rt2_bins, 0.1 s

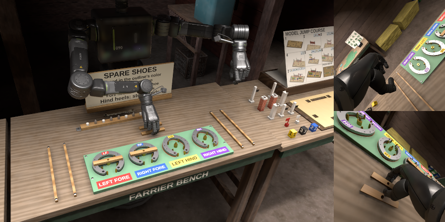R 408 29 15, 0 0 -100, 100 0 0, 27, tips 15 26 124, 24 67 126, 6 67 125, -10 40 66, -21 39 60. L 523 366 302, 0 -1 -100, -94 34 0, 19, tips 17 -23 106, 17 -71 108, 6 -44 74, -10 -40 66, -22 -39 59. Base. Camera 1396 -405 920, -72 37 -59, 40 91 7

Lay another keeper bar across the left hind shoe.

0 128 128 128 128 128 128 191 128 130 128 128 126 128 128 126 128 128 128 128 128 128 128 128 128 128 128 128 128 205 128 128 128 128 128 128 128 128 128 128 128 128 128 128 128 128 128 128
